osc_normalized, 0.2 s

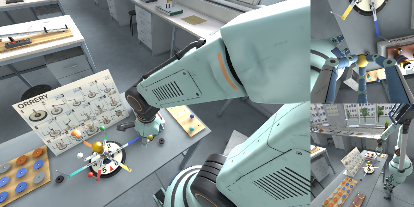R 243 61 1041, 1 -2 -100, 68 -73 2, 24, tips 0 -21 145, 17 10 145, -17 10 145. Base. Camera 34 168 1541, 52 -35 -78, -55 -84 0

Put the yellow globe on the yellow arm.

[-0.064, 0.228, 0.039, -0.007, -0.014, -0.003, 0.87, 0.000, 0.000, 0.000, 0.000, 0.000, 0.000, 0.000, 0.000, 0.000, 0.000, 0.000, 0.000]
